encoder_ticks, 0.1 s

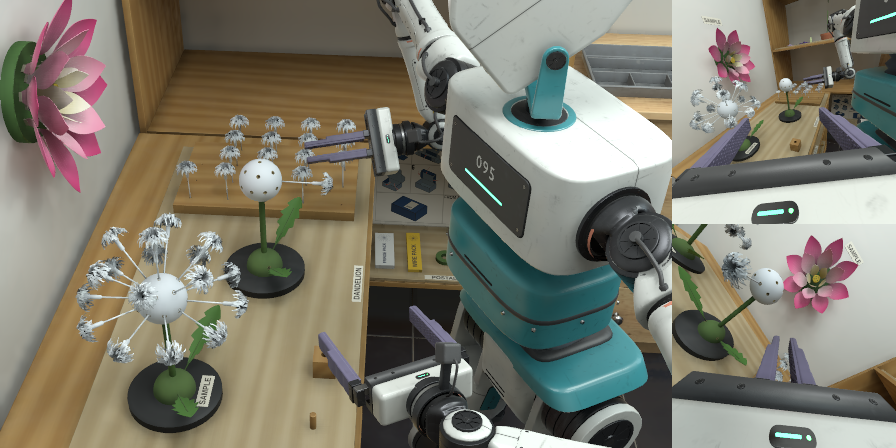R joints 27 107 -132 127 -90 -99 -67, 205 -507 977, 96 -26 -9, -12 -68 72, 18. L joints 50 72 -66 119 156 -45 90, 360 79 1064, -1 -98 -17, -100 1 0, 128. Torso joints 391. Base. Camera 781 881 1924, -33 -73 -60, -91 41 1
2358,3268,547,3493,1025,924,1282,18,2620,2870,1296,3403,3821,1536,3076,128,391,0,0,2048

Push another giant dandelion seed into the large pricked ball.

2356,3206,550,3509,1184,886,1416,18,2620,2870,1296,3402,3821,1535,3076,128,392,0,0,2048
